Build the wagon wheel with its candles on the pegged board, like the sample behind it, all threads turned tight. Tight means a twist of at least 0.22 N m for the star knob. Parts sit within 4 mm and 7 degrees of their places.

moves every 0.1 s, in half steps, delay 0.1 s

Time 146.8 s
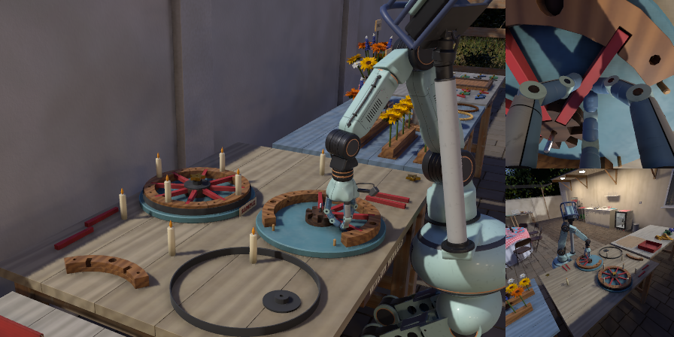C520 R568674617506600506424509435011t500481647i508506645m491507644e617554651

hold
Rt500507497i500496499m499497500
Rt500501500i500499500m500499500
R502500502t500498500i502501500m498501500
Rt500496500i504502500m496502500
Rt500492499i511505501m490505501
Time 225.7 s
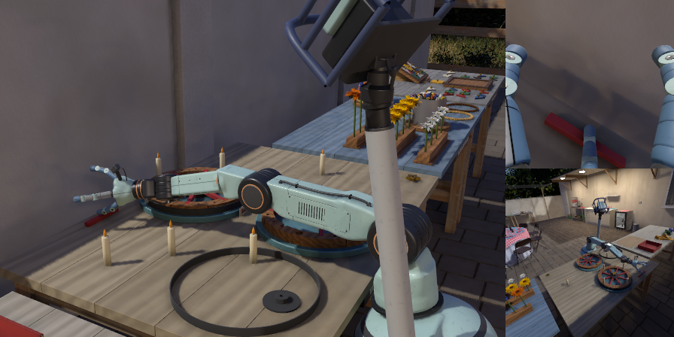C520 R375663642402516515518517597142t500418647i570541646m430540646e508635585

R500508500
hold
R510502495m497501499
R529502483m496501499
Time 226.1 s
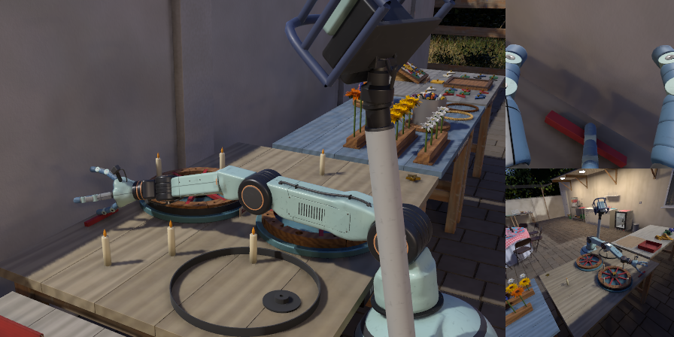C520 R376664641402516515518516597142t500418647i570541646m434540648e508633585

R552502471m494501498
R568502464
R576502460m493502498
R576504458m493502498
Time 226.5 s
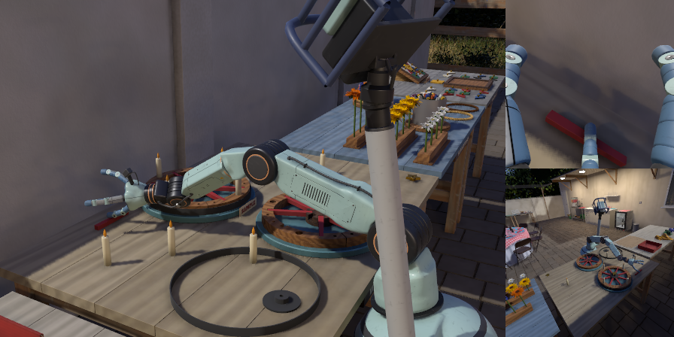C520 R387664635402515515518516597142t500419647i570541646m433540648e511614584

R574504458m492502497
R576504456
R576504456m491502496
R574506456
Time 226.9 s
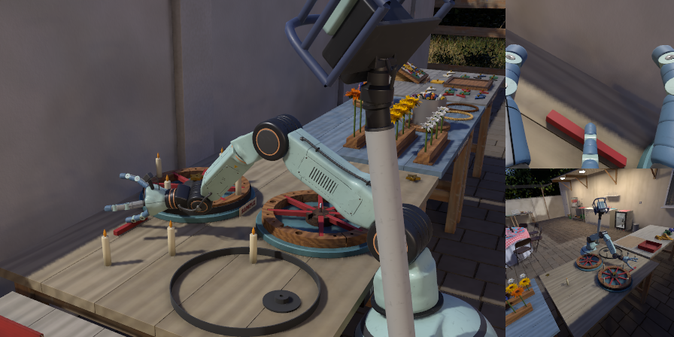C520 R406664625402515516518516597142t500419647i570541646m432540648e519594579

R574506456m491502496
R574504456m490502496
R570504460m489502495
R562504465m489502495
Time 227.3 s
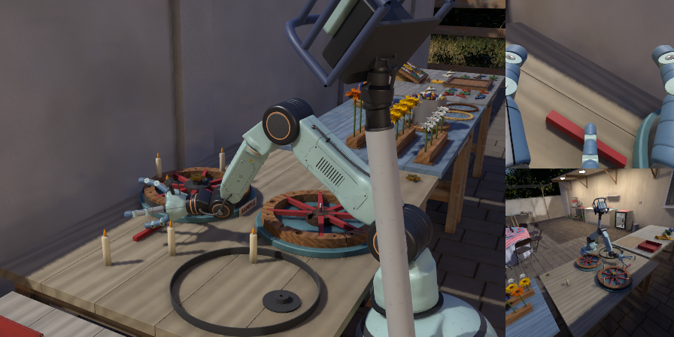C520 R422664616402515516518516597142t500419647i570541646m432540648e524584576

R543506474m489502495
R519506487m488502495
hold
hold
